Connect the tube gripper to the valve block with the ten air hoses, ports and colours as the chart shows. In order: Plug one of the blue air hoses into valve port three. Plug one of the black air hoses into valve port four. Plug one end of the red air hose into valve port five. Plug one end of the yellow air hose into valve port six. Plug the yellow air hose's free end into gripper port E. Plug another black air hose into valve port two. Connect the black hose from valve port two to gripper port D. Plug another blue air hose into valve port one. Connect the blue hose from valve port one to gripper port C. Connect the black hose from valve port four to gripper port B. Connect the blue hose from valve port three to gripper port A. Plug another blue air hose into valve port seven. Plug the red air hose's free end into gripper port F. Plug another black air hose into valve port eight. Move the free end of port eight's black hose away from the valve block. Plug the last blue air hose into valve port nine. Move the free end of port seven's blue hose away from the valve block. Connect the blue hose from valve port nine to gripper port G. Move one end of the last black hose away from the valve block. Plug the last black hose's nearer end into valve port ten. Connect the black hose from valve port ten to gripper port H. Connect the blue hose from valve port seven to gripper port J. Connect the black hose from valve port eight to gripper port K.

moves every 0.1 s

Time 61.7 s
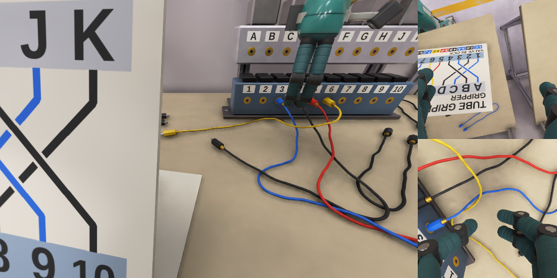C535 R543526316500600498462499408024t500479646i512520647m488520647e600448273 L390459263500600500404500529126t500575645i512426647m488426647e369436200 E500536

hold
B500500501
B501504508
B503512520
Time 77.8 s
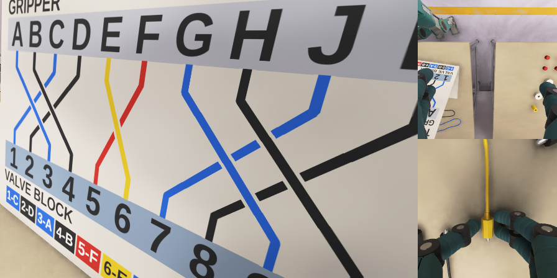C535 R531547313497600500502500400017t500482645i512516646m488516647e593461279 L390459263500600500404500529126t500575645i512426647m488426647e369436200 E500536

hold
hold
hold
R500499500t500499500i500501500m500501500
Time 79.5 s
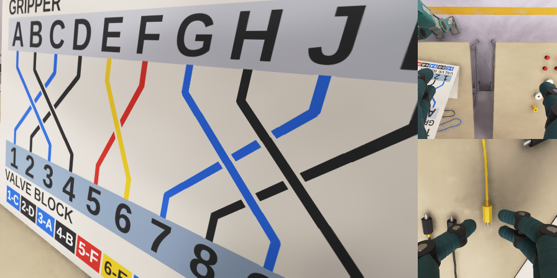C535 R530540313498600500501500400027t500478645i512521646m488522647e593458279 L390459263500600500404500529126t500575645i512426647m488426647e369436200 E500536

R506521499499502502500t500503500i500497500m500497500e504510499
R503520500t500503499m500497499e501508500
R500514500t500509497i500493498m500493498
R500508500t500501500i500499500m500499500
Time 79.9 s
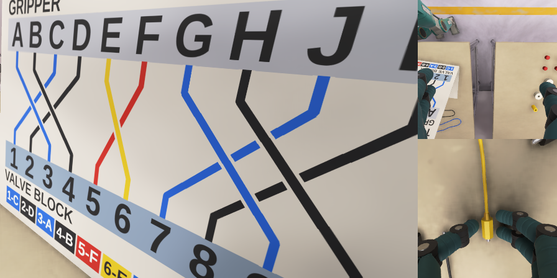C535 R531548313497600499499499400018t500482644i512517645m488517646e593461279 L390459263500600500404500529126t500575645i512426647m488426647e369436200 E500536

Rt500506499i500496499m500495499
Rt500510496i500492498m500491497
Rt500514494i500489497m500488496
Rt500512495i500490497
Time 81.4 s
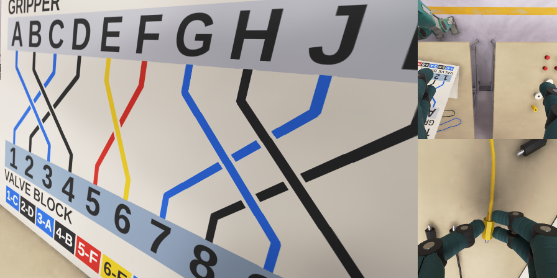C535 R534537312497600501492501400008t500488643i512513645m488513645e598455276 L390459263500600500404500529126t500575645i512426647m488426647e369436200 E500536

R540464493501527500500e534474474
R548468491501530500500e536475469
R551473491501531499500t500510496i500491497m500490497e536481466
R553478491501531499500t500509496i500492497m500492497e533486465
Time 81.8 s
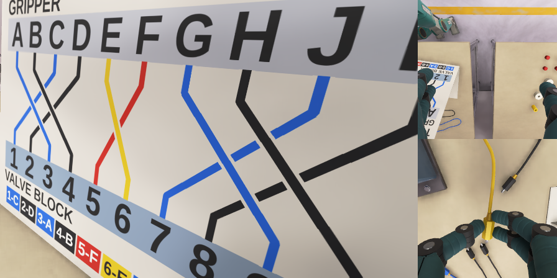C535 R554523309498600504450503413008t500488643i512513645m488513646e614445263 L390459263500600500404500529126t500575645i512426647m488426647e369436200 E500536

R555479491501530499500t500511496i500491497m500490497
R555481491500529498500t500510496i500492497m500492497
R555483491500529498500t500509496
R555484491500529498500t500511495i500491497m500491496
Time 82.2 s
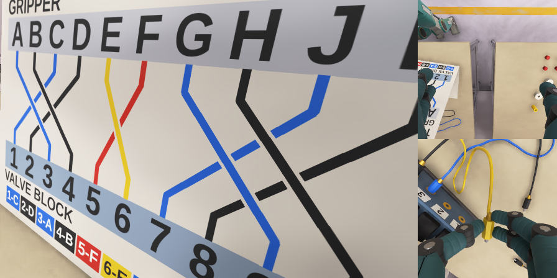C535 R579514305502600506417505444008t500488644i512513645m488512646e626442247 L390459263500600500404500529126t500575645i512426647m488426647e369436200 E500536

R556484490500529498500t500510496i500492498m500491497
R557484491500529498500
R556485492500529498500i500492497
R552488494500527498500t500511495i500491496m500490496e508497479
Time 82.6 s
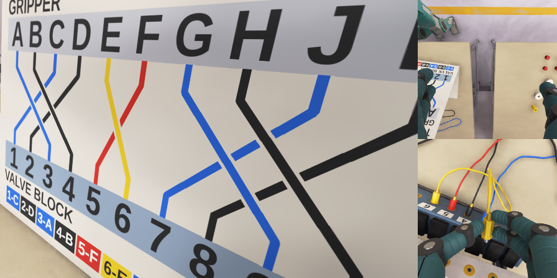C535 R604507302506600504401507485008t500488644i512513646m488512646e633441232 L390459263500600500404500529126t500575645i512426647m488426647e369436200 E500536

R549491497500524498500t500510496i500491497m500491497e504497485
R537498507500517499500t500511495m500490496
R526507517499511499500t500511496m500491497
R515511519
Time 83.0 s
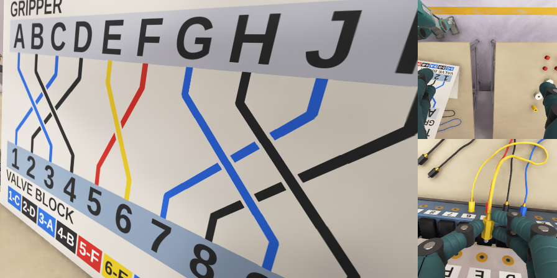C535 R621507304508600502401508513007t500488644i512512646m488512646e634442231 L390460263500600500404500529126t500575645i512426647m488426647e368436200 E500536

R506510516
R502506509m500490496
hold
hold
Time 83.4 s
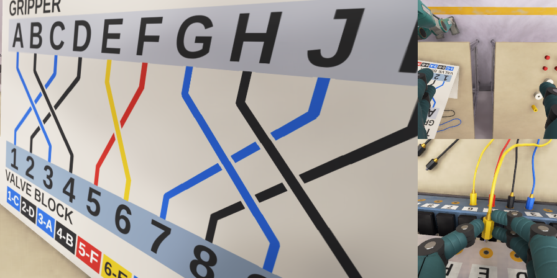C535 R623509309509600501401508514007t500488645i512512646m488512646e633442235 L390460263500600500404500529126t500575645i512426647m488426647e369436200 E500536

hold
R500499503
R501498506500499500500
R502498508499498500500
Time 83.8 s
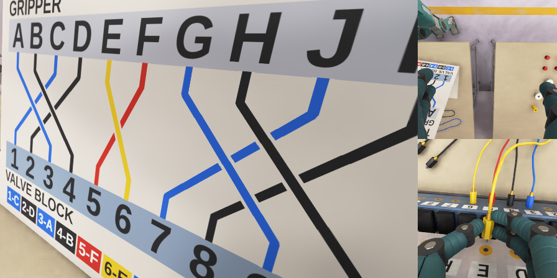C535 R623509310509600502401508513007t500488645i512512646m488512646e632442236 L390460263500600500404500529126t500575645i512426647m488426647e369436200 E500536

R502499507499498500500
R501499507
R501499506
R502499505
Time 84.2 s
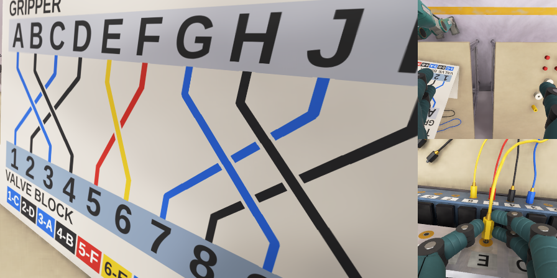C535 R623508313508600501401508511007t500488645i512513646m488512646e631443239 L390460263500600500404500529126t500575645i512426647m488426647e369436200 E500536

R502500506500499499500t500513494i500489496m500489496
R503500508t500515493i500488495m500487495
R503499509t500517492i500486494m500486494
R503499509
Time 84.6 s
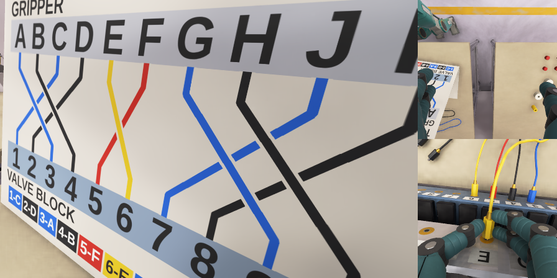C535 R624508314509600500401509510007t500489644i512513646m488512646e630443241 L390460263500600500404500529126t500575645i512426647m488426647e369436201 E500536

R504499511
R504499512m500485494
R504499513
R504498511
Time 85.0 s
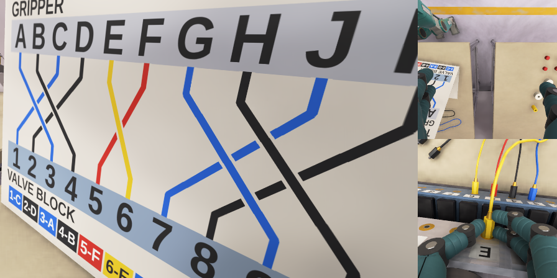C535 R625508316509600499401509510007t500489644i512513646m488513646e629443243 L390460263500600500404500529126t500575645i512426647m488426647e369436201 E500536

R504497511
hold
hold
R502499507
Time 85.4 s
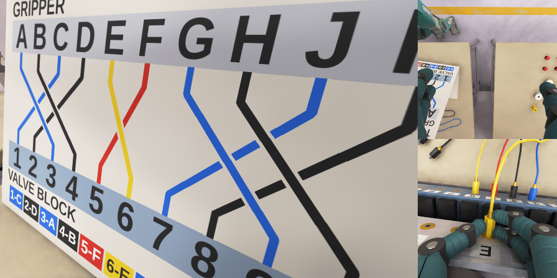C535 R625508316509600499401509510007t500490644i512514647m488513647e629443243 L390460263500600500404500529126t500575645i512426647m488426647e369436201 E500536

R500500503
R499501500502501500500
R498501497
Rt500510495i500489496m500489495
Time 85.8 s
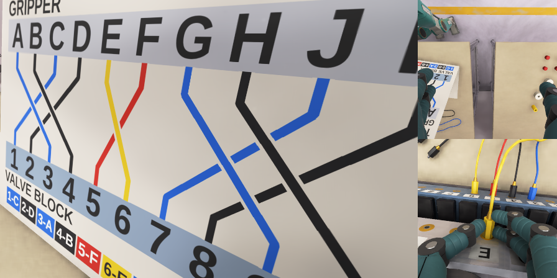C535 R624508314509600501401509510006t500489644i512513646m488512647e630443240 L390460263500600500404500529126t500575645i512426647m488426647e368436200 E500536

R499501498t500499499i500499499m500499498
Rt500492501i500505500m500505500
Rt500492501i500506500m500507500
Rt500492502i500506501m500507501
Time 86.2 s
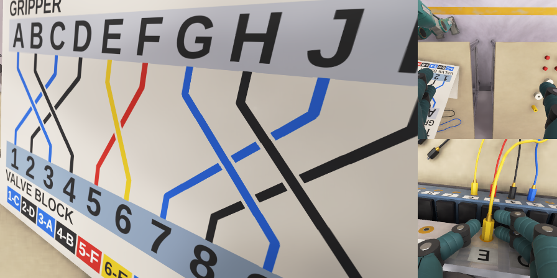C535 R624508314509600501401509511018t500482645i512517646m488517646e631443240 L390460263500600500404500529126t500575645i512426647m488426647e369436200 E500536

R500500500t500497501i500503501m500503501
Ri500501500
Rm500499500
hold
R500498499
R498494495
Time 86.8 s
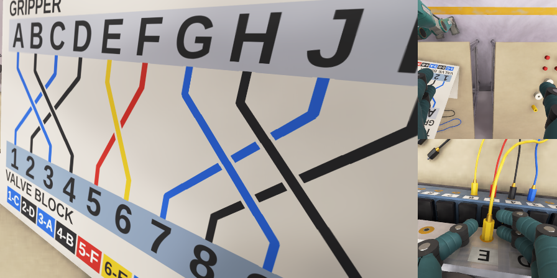C535 R624508314509600501401509511022t500480646i512519646m488519647e631443240 L390460263500600500404500529126t500575645i512426647m488426647e369436200 E500536

R497489489
R495483481500501500500
R493479478500502500500
R492484483500503501500
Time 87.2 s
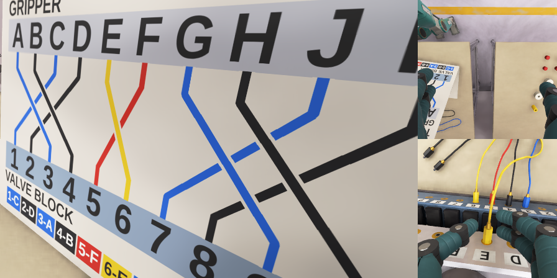C535 R622501307509600501401509512022t500480646i512519646m488519647e633441233 L390460263500600500404500529126t500575645i512426647m488426647e369436200 E500536

R492493491499505501500
R488500500499508501500
R480504506500511501500m500501500e495497511
R468509509500517501500e491496518
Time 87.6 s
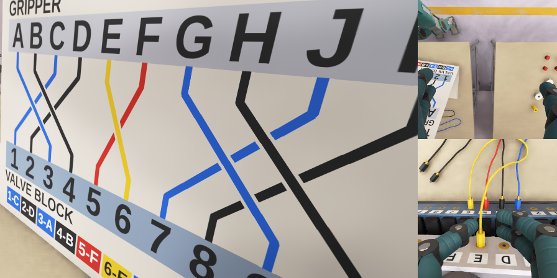C535 R616500305508600500403508524022t500480646i512519646m488519647e632440234 L390460263500600500404500529126t500575645i512426647m488426647e368436200 E500536

R457512512500522501500e488497524
R450515514500524501500
R446517516501526501500t500499500i500501501
R444515516501527501500i500501501
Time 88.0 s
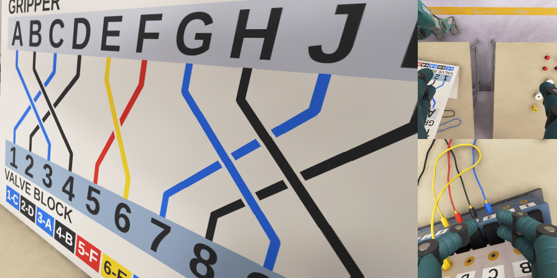C535 R594506311506600498418506557022t500480646i512519647m488519647e626439246 L390459263500600500404500529126t500575645i512426647m488426647e369436200 E500536

R445515515501527502500i500501500m500501500e475500533
R445516515501527502500e472500533
R444516516502527501500
R444518516502527501500i500501500
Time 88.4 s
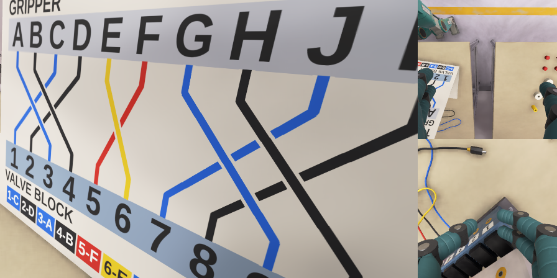C535 R570513318503600497447504585024t500479646i512520647m488520647e613440262 L390459263500600500404500529126t500575645i512426647m488426647e369436201 E500536

R444515516502526501500t500499500m500501500
R445516515502526501500i500501500e461505528
R445517515502527501500i500501500e458505526
R445517515502526501500e456507524
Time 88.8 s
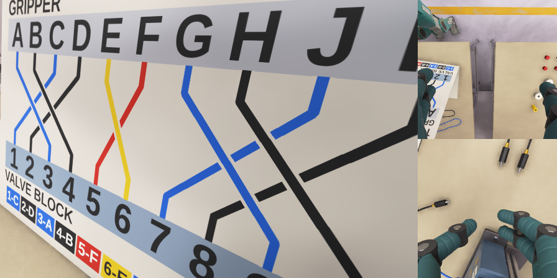C535 R545520324501600499485502599026t500478646i512521647m488521647e596443274 L390459263500600500404500529126t500575645i512426647m488426647e369436200 E500536

R449520514502524500500
R461525511502518500500
R476530506501512501500
R489527503501506501500
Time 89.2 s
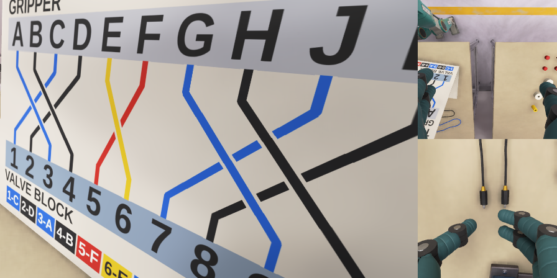C535 R527531329500600499513500599026t500478646i512521647m488521647e580450282 L390459263500600500404500529126t500575645i512426647m488426647e369436200 E500536

R497520501
R500510500
R500504500500500500500
hold
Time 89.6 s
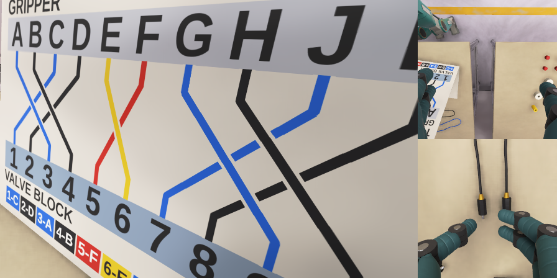C535 R526537329500600500515500599026t500478646i512521647m488521647e579453282 L390459263500600500404500529126t500575645i512426647m488426647e369436200 E500536

hold
R498506498
R495512496500499500500t500501500i500499500m500499500
R492520496e492508503
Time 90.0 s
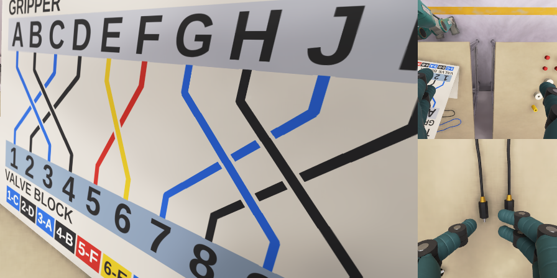C535 R525540328500600500514500599026t500478646i512521647m488521647e578454283 L390459263500600500404500529126t500575645i512426647m488426647e369436200 E500536

R492524497500499500500
R495522497t500505498i500497499m500496499
R498516499t500502500i500498500m500498500
R500508500t500505499i500497499m500496499
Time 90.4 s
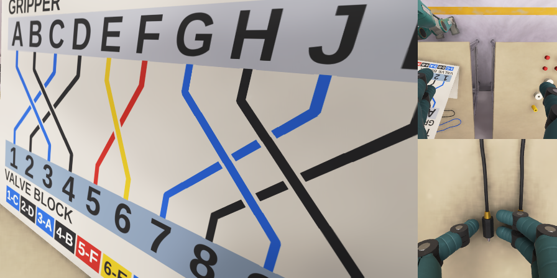C535 R523548328500600500513500599020t500481645i512518646m488518646e576458284 L390459263500600500404500529126t500575645i512426647m488426647e369436200 E500536

Rt500507498i500495499m500495499
Rt500513495i500491497m500490497
Rt500517493i500487496m500487496
Rm500489496
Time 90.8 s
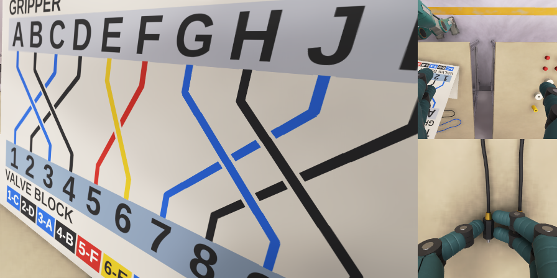C535 R523548328500600501513499599009t500488643i512514644m488514645e575459284 L390460263500600500404500529126t500575645i512426647m488426647e369436201 E500536

Ri500489497m500489497
hold
Rt500512495
Rm500489496
hold
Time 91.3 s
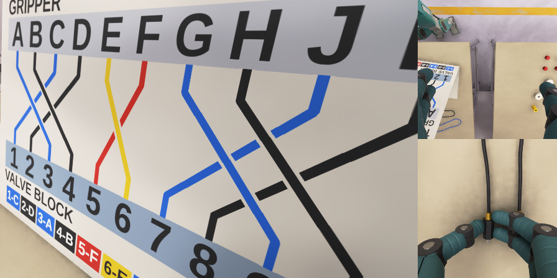C535 R523548328500600501513499599008t500488643i512514645m488513645e576459284 L390459263500600500404500529126t500575645i512426647m488426647e369436201 E500536

hold
R501497498
R502487497
R506471496500498500500t500511495i500491497m500491497
R514461491500495500500t500508497i500493498m500493498e519472491
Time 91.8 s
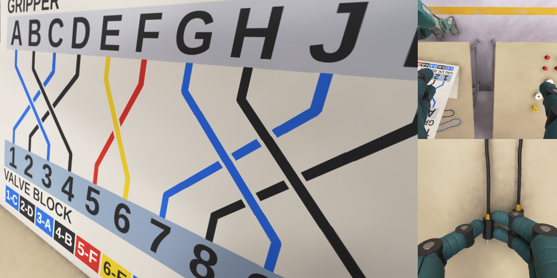C535 R524542326500600501512499599008t500488643i512513645m488513645e578455283 L390459263500600500404500529126t500575645i512426647m488426647e369436200 E500536

R526461482499491500500e531470485
R536463475498487500500e542472479
R541465472498486501500t500510496i500491497m500492497e545476475
R542467471498486500500t500512495i500490496m500490497e544479471
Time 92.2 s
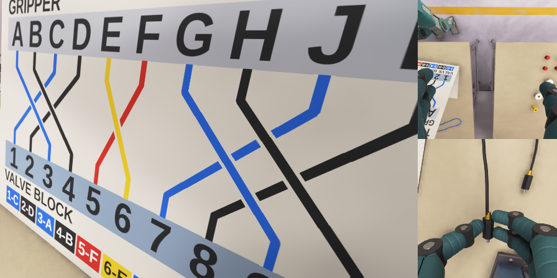C535 R538525317500600500495500600009t500488644i512513646m488513645e595442274 L390459263500600500404500529126t500575645i512426647m488426647e369436200 E500536

R541465471498485500500t500514494i500489495m500489496e542481467
R541466471498485500500t500515493i500488495m500488495e539484465
R542466471498485500500i500487495
R542467471498486500500
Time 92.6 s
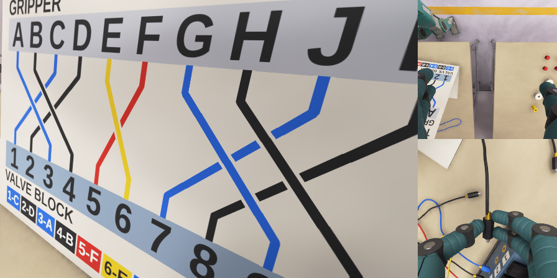C535 R557510304500600498473501596008t500488644i512513645m488513645e613435259 L390459263500600500404500529126t500575645i512426647m488426647e369436200 E500536

R542465471498485500500
R541466472499484500500
R542467471499484499500
R543468472498483499500
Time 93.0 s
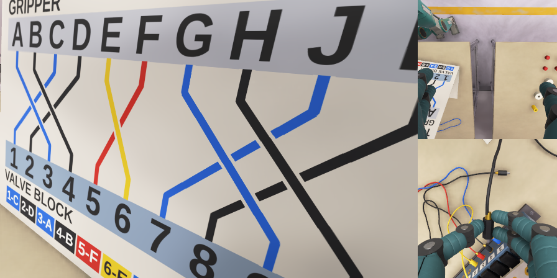C535 R575495292501600498451502587008t500488644i512513645m488513645e627433239 L390459263500600500404500529126t500575645i512426647m488426647e369436200 E500536

R545472473498480499500
R544477475498477499500
R537488482498476499500
R528500491498477499500
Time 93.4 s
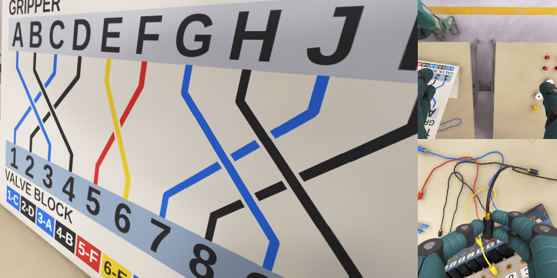C535 R594485281502600497425504567008t500488644i512513645m488513645e635436222 L390459263500600500404500529126t500575645i512426647m488426647e369436200 E500536

R516515501498479499500t500512495i500489496m500490497
R505528510499481499500t500509497i500492497m500492498
R495540518499483499500e495500518
R487547523500484499500t500511496i500491497m500491497
